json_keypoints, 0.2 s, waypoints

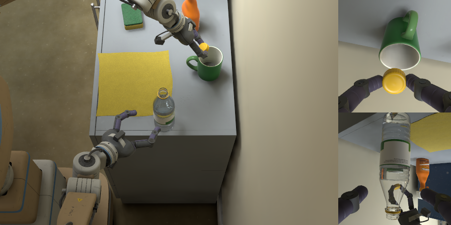R 454 122 161, 56 72 -41, -79 61 0, 67, tips 0 -42 146, 0 41 146. L 621 368 164, 52 5 -85, -24 97 -9, 24, tips 0 20 145, 0 -20 146. Camera 537 -410 1321, -1 44 -90, 100 0 -1
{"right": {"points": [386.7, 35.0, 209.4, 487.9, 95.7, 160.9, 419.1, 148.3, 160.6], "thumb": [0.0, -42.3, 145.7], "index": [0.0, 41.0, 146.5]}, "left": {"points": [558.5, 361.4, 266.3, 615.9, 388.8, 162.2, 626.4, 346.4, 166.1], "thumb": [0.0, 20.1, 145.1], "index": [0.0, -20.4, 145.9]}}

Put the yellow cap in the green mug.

{"right": {"points": [386.4, 34.7, 209.4, 487.5, 95.5, 161.0, 419.0, 147.9, 160.6], "thumb": [0.0, -42.0, 145.7], "index": [0.0, 40.8, 146.4]}, "left": {"points": [578.3, 367.1, 251.5, 645.5, 391.9, 154.1, 650.0, 362.6, 154.3], "thumb": [0.0, -9.7, 129.8], "index": [0.0, 21.9, 120.2]}}
